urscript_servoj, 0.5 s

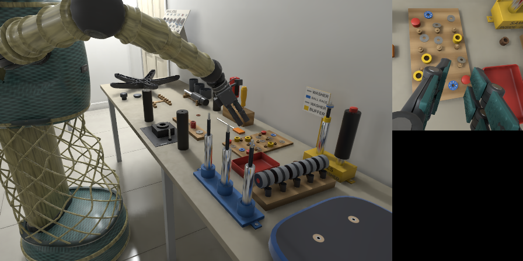R joints 108 35 55 102 65 47 72, 872 -121 156, 55 8 -83, 16 -99 0, 31. Torso joints 601. Base. Camera 755 -1142 561, -6 91 -42, 100 6 0
servoj([1.8863, 0.6146, 0.9595, 1.7814, 1.1269, 0.8213, 1.2543])
rq_move(184)
set_torso([0.601])
set_base([0.000, 0.000, 0.0000])

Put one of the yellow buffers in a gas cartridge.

servoj([1.7883, 0.4506, 0.9671, 1.6610, 1.1638, 0.8043, 1.2706])
